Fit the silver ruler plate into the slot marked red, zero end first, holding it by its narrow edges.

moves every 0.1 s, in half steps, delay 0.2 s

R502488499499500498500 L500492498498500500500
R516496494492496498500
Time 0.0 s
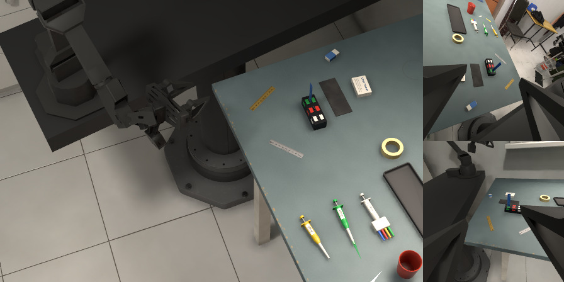C558 R477850506580530552559474423066 L582836582476547415404476514066

R536506487485488500494
R569524478468474502500
R604542471450460504491
R628556468429448505500
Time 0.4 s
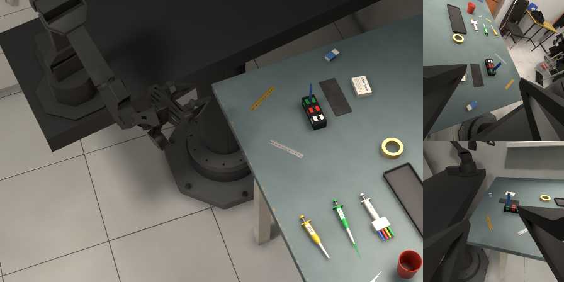C558 R481851505577534554563470428060 L582836582476547415404477514066

R638562469412442505490
R637564471400438504500
R633562472392438502493
R627562472388438501500
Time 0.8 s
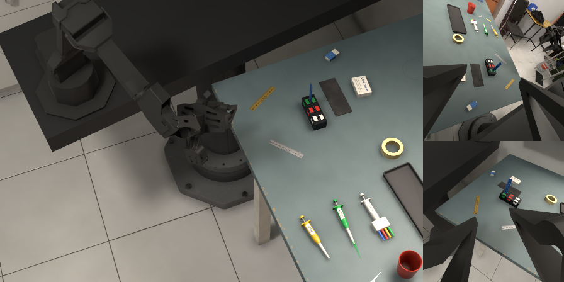C558 R499862500559560554581451467041 L582836582476547415404477514066

R620560475386436500500
R613560479387434498500
R607560484389432499500
R602564489393432500500
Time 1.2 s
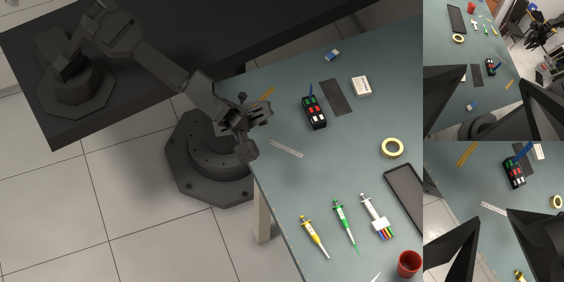C558 R517874496542587527583452526034 L582836582476547415404477514066

R596568495399432501500
R584570501413436503500
R571568504429444503500
R555556504452458502500
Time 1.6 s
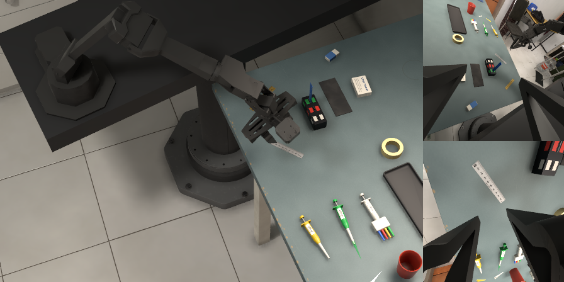C558 R530887495535593491566482573034 L582836582476547415404477514066

R541542502
R529522501486488499500
R521504499
hold
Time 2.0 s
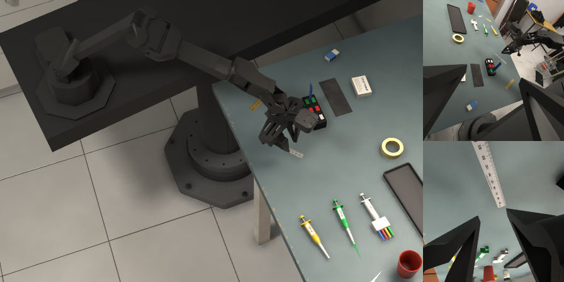C558 R535897495534591479552500586034 L582836582476547415404477514066

hold
R515484500
R518488501500498494500
R525494500500496494493
R531502500498492491500
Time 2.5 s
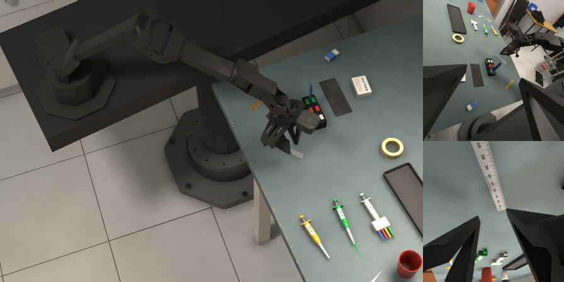C558 R536899495534591478551501586034 L582836582476547415404477514066

R538510497497490489496
R534514496497490489500
R528516495499492489500
R518516494500496494500
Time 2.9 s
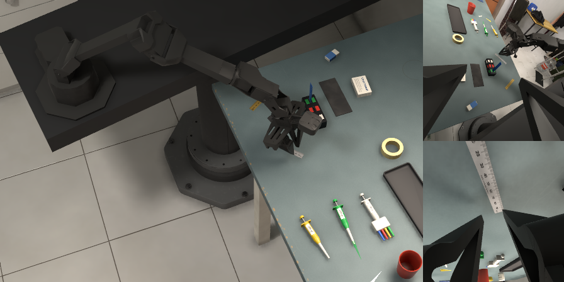C558 R539902495537591479548501588025 L582836582476547415404477514066

R512514495501498496500
R510506494
hold
hold
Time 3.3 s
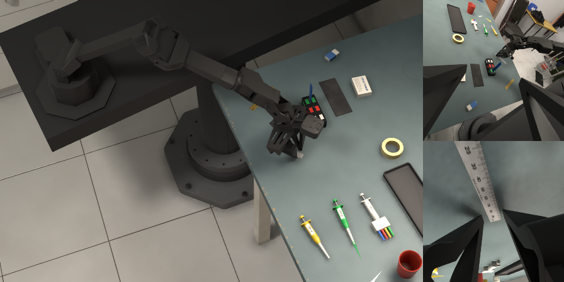C558 R540906496538590480545500589025 L582836582476547415404477514066

hold
R505504495499500498497
hold
R505504497500500498497
hold
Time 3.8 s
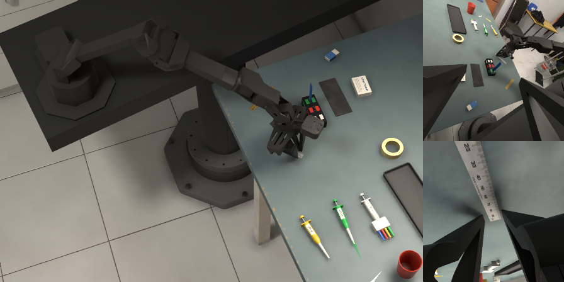C558 R540906495539590480545500589023 L582836582476547415404477514066

R506504500500500498497
hold
R506504501500500498497
hold
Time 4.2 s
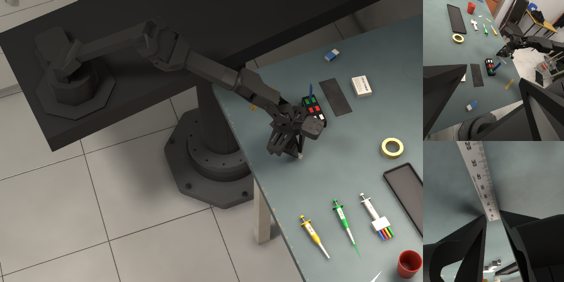C558 R540906495538590480546500589017 L582836582476547415404477514066

R506504501500500498497
hold
R500504502500496500497
R487506503500492502500
R470508503501482502500
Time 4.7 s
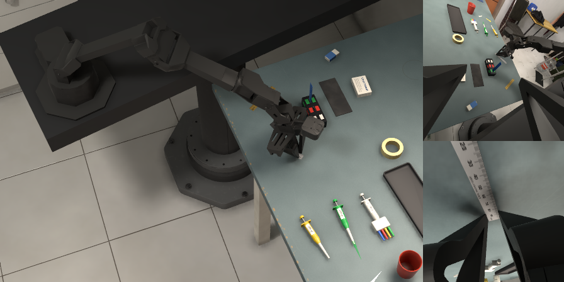C558 R540906495539590480545500589014 L582836582476547415404477514066

R447508505501470504500
R431508505501460504500
R422508505501452504500
R418508506501448504500
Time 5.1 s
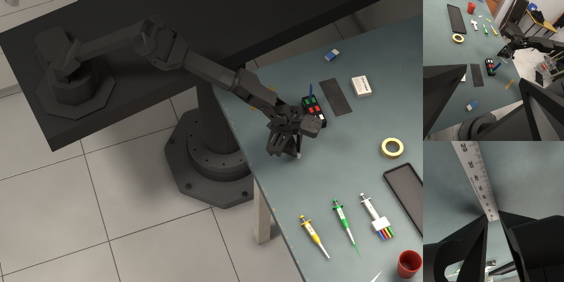C558 R537906495541590484533501594014 L582836582476547415404477514066

R416508506501448502500
R416508508501448502500
R415508509501448504500
R417508512503448505500
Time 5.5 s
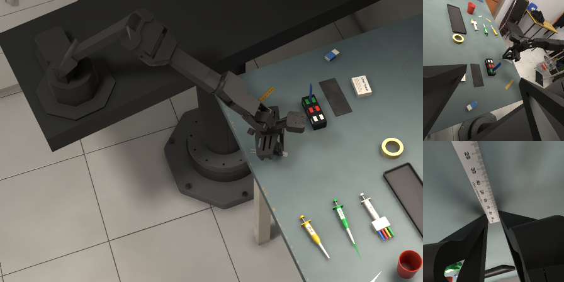C558 R526906497543590496503503600014 L582836582476547415404477514066

R418508512503450505500
R427506512503454505500
R442506510503466503500
R457504508503476503500
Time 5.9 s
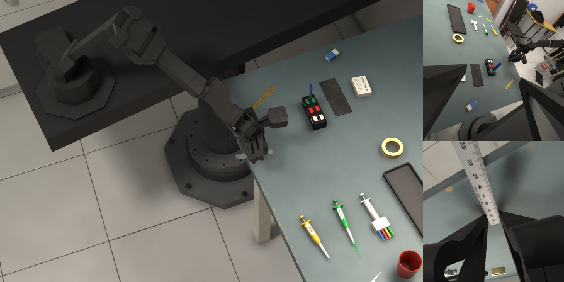C558 R515906498542591508472504596014 L582836582476547415404477514066

hold
hold
hold
hold
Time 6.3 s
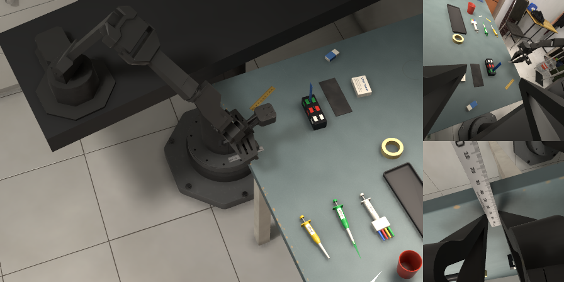C558 R510906499540591514460504591014 L582836582476547415404477514066

R500498502500500502500
R510492502500500500500
R517492504
R523492506499498498500
R521492505
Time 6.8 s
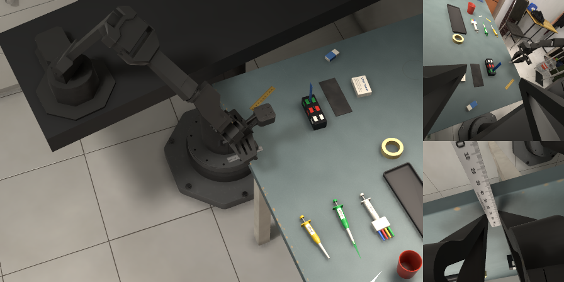C558 R509906499539591514460503592014 L582836582476547415404477514066

hold
hold
hold
R512484495499500496496
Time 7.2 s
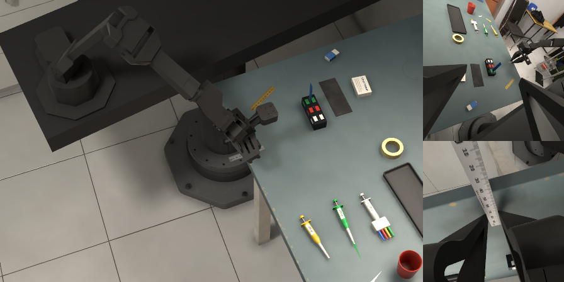C558 R511906500539591514459503591014 L582836582476547415404477514066

R512476493497500495519
hold
R513476489
hold
R513474489
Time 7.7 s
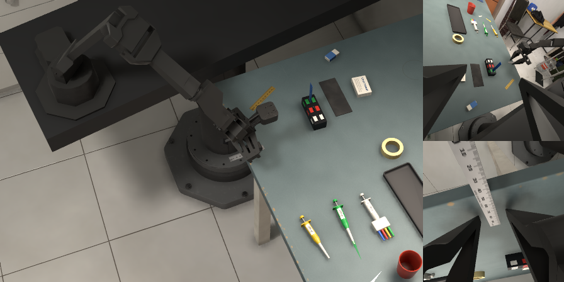C558 R511906500539591515459503591033 L582836582476547415404477514066

R514462487496502491500
R514452485496500491503
R508442485498496501500
R500436485499492514500
R494438484497488528500
R491446485493486537500
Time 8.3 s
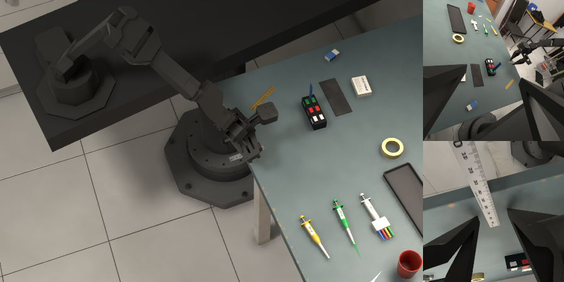C558 R509905500534593516458500591036 L582836582476547415404477514066

R489460487486486546500
R486478490482488553500
R484490492476492556500
R484494492471494557500
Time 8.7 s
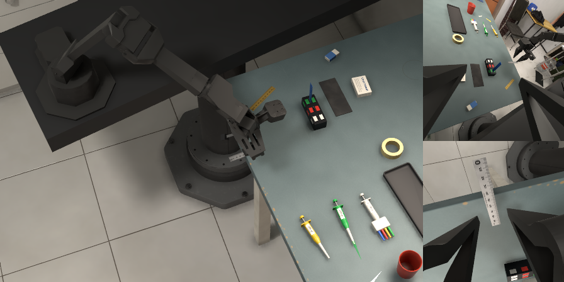C558 R506900498510599514453492588036 L582836582476547415404477514066

R485496492466498553500
R490498491463500550500
R494500492464500543500
R498502493466502535500
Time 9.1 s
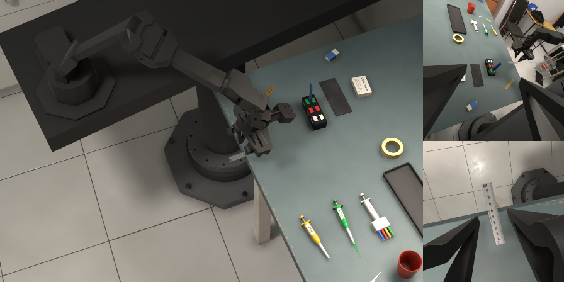C558 R503901497479598498455492589036 L582836582476547415404477514066

R501500496473502526500
R503498497479502517500
hold
hold
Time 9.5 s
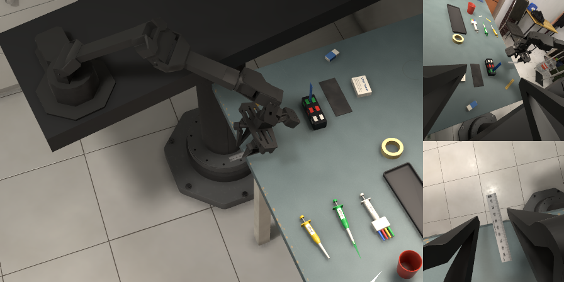C558 R501903496461591484457497590036 L582836582476547415404477514066

R509488498496500499500
R509488498
hold
R512494501
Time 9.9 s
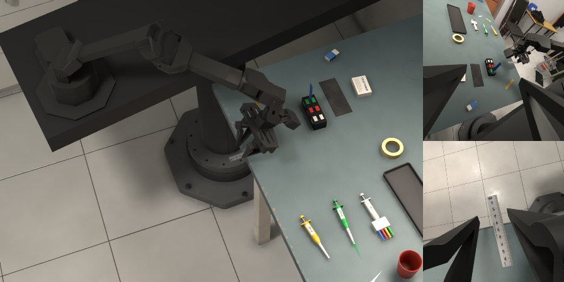C558 R501903496459590482457498590036 L582836582476547415404477514066

R516498502499498496500
R517506504500498494500
R517510504500498494496
R516514504
R514514503501500496500
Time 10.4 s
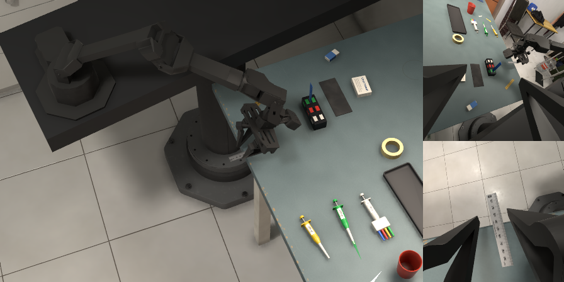C558 R502905496460590482457498590036 L582836582476547415404477514066

R512510501
R512506501
hold
hold
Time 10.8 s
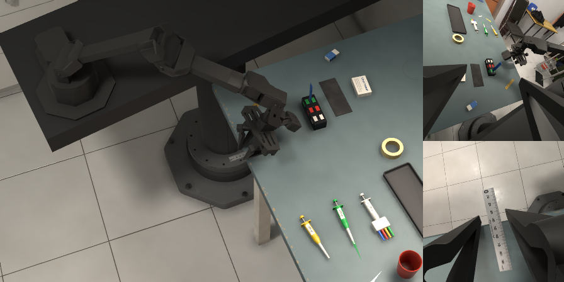C558 R502908497459590483457498590032 L582836582476547415404477514066

hold
R513492497499500496468
hold
hold
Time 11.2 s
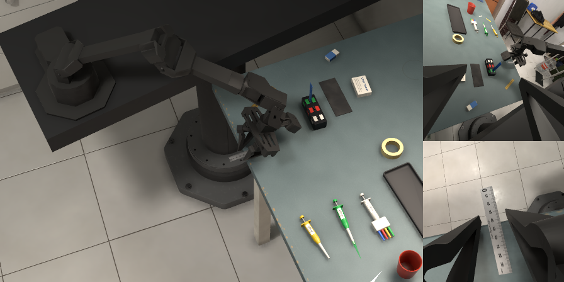C558 R502909497459590483457498590026 L582836582476547415404477514066

hold
R512490501
R515476500498498493500
R517460498496498491500
R520432501493498486500
R524402504489498477500
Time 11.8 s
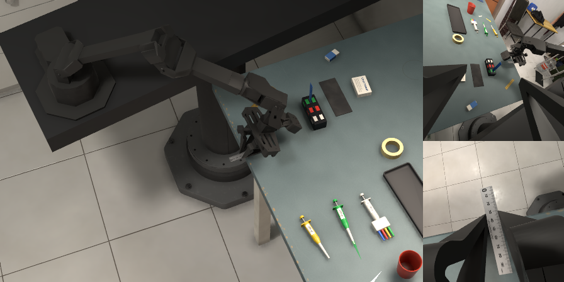C558 R502909497459590483457498590014 L582836582476547415404477514066

R536374511479496460500
R547362516469494443500
R556370524464492431500
R558382531465490425500
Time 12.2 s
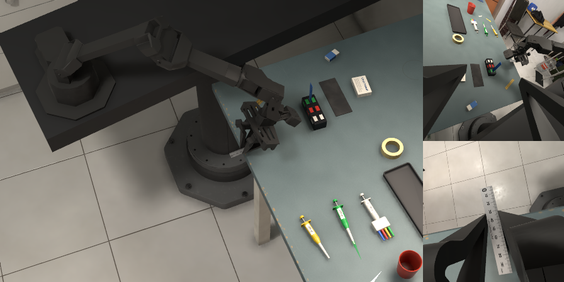C558 R504900498470592475457510590014 L582836582476547415404477514066

R561394536472488423500
R561402538479486420500
R562406540488486418500
R562410540496484417500
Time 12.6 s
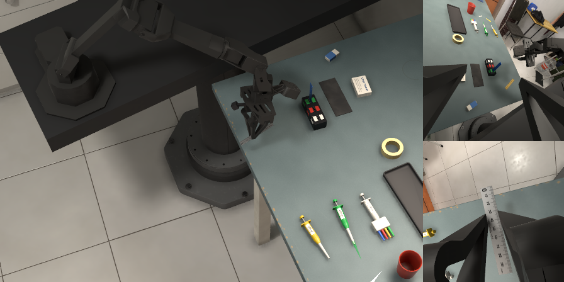C558 R511890503504591459462539584014 L582836582476547415404477514066

R564416541508484419500
R563426543516482421500
R563438545527482426500
R562450542534480430500
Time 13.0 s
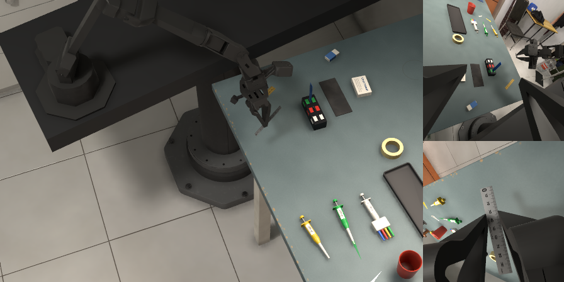C558 R520885509542583462475551583014 L582836582476547415404477514066

R553458534535482443500
R549460527533484453500
R541466525530486462500
R542476523533488467500
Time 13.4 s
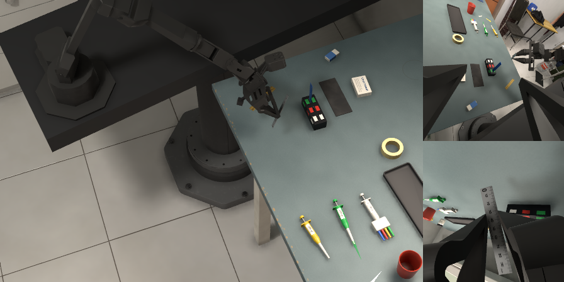C558 R528883515568571481481541589014 L582836582476547415404477514066

R546486528541484467500
R556490531550478467500
R565488535552472466500
R565492537549470469500
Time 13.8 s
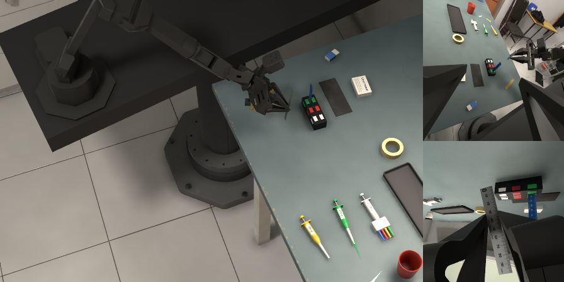C558 R535882520580560500481524595014 L582836582476547415404477514066

R561500536537474476500
R556504533525480484500
R547504524513486489500
R537502516506492491500
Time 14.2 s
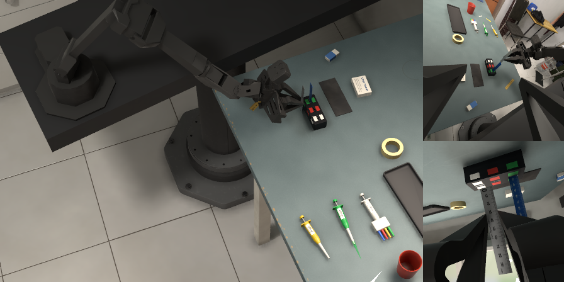C558 R543883525585547524470505595014 L582836582476547415404477514066

R526494511
hold
hold
hold
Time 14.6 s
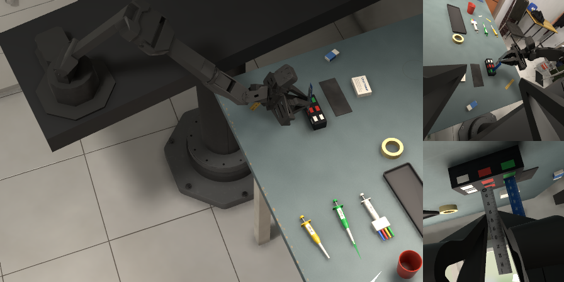C558 R547886527585545528467503594014 L582836582476547415404477514066

R519484505498498493500
R527488507494498490500
R531492510
R531494510
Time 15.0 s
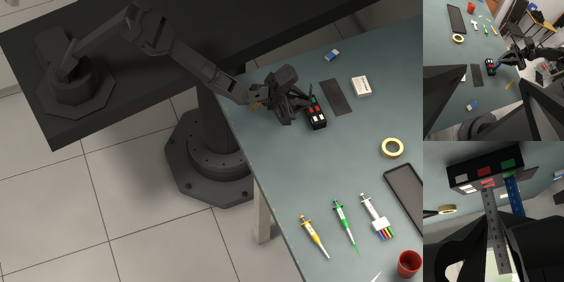C558 R548886527585544528467504594014 L582836582476547415404477514066

R527492507498500493500
R521490505
hold
hold
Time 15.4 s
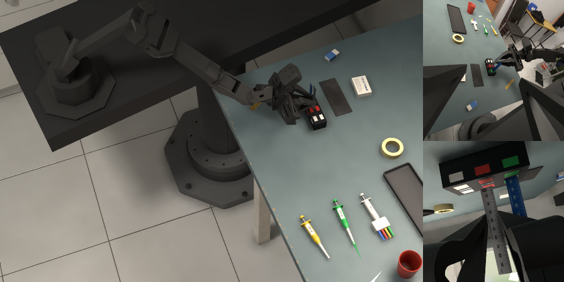C558 R551888529586543528467507594014 L582836582476547415404477514066

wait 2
R512484501505502497500
R512486501508504500500
R512492501
R512494501504502499500
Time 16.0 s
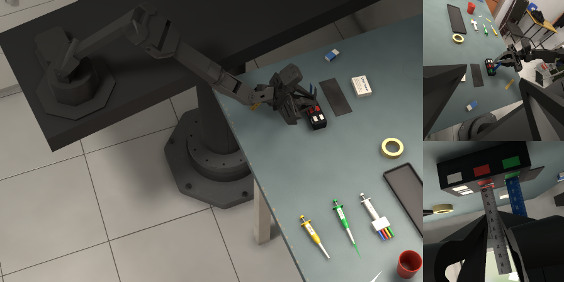C558 R551888529586543528467505594014 L582836582476547415404477514066

R510494501
hold
hold
hold
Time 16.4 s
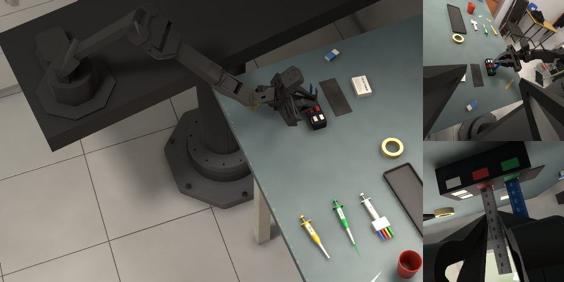C558 R551889529586543528468502595014 L582836582476547415404477514066

R510492501499498498500
R510500502497498497500
R510508502497496497500
R508510500495496497500
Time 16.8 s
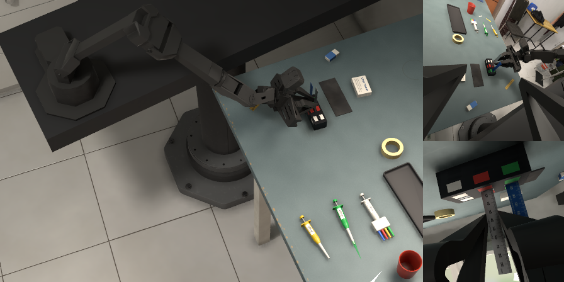C558 R551890529585544528468502595014 L582836582476547415404477514066

R510510501497498497500
R510504501
R510498501
hold
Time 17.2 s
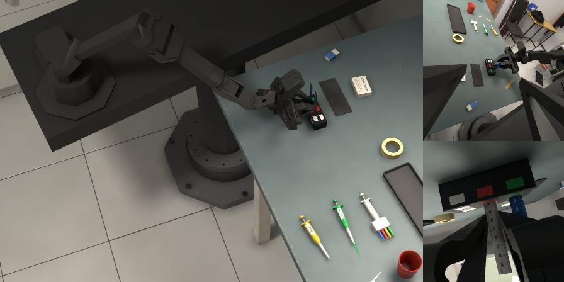C558 R551895529585545528467504594014 L582836582476547415404477514066

hold
R508490500
R508490500500500498511
hold
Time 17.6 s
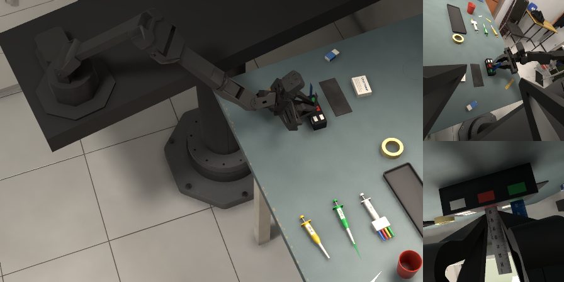C558 R552895529585545528467504594014 L582836582476547415404477514066

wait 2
R511482499
R511470499500500494500
R513456499498500491500
R511446497
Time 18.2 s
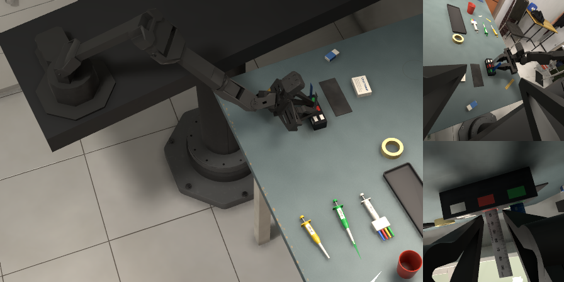C558 R551896529584545528467504594025 L582836582476547415404477514066

R506434493
R492420490498502491500
R479404484496506493500
R464388479488512499500
R453380476481520503500
R444374476474524506500
